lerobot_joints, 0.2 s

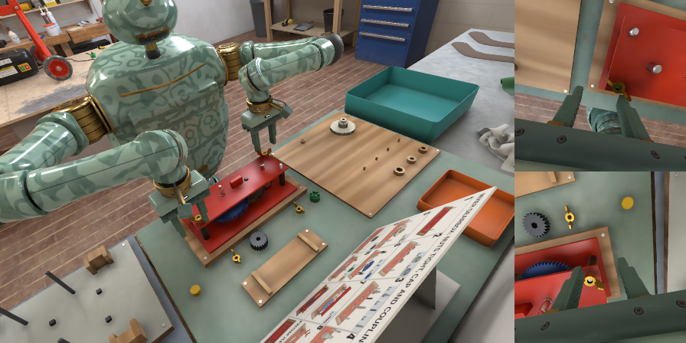R joints 112 41 -93 115 -118 109 38, 461 -157 112, 0 0 -100, 0 -100 0, 49. L joints 107 45 -85 138 -120 114 55, 353 154 111, 0 0 -100, 0 -100 0, 49. Torso joints 230. Base. Camera 878 -236 585, -63 41 -66, 63 77 -12
{"right_j1.pos": 112.2, "right_j2.pos": 41.0, "right_j3.pos": -93.3, "right_j4.pos": 114.9, "right_j5.pos": -117.5, "right_j6.pos": 109.3, "right_j7.pos": 38.4, "right_grip.pos": 45, "left_j1.pos": 107.2, "left_j2.pos": 45.0, "left_j3.pos": -84.9, "left_j4.pos": 137.9, "left_j5.pos": -119.7, "left_j6.pos": 114.5, "left_j7.pos": 55.2, "left_grip.pos": 45, "t1.pos": 229.7, "forward.pos": 0.0, "left.pos": 0.0, "turn_left.pos": 0.0}

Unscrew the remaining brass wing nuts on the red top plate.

{"right_j1.pos": 111.7, "right_j2.pos": 41.3, "right_j3.pos": -91.9, "right_j4.pos": 120.3, "right_j5.pos": -117.7, "right_j6.pos": 109.6, "right_j7.pos": 43.7, "right_grip.pos": 45, "left_j1.pos": 107.6, "left_j2.pos": 42.9, "left_j3.pos": -86.0, "left_j4.pos": 132.0, "left_j5.pos": -120.1, "left_j6.pos": 113.9, "left_j7.pos": 51.6, "left_grip.pos": 45, "t1.pos": 229.7, "forward.pos": 0.1, "left.pos": -0.2, "turn_left.pos": 0.0}
